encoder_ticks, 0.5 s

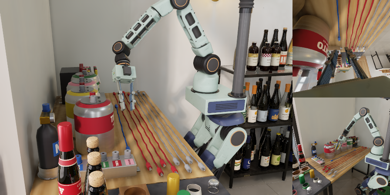R joints -10 25 -9 111 56 57 42, 485 202 168, 2 64 -77, -97 -16 -16, 30. Torso joints 325. Base. Camera 671 1325 551, -22 -93 -29, -97 23 0
1931,2336,1945,3313,2683,2692,2525,30,325,0,0,2048

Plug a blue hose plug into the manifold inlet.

1966,2441,2009,3438,3067,2585,2385,30,324,0,0,2048
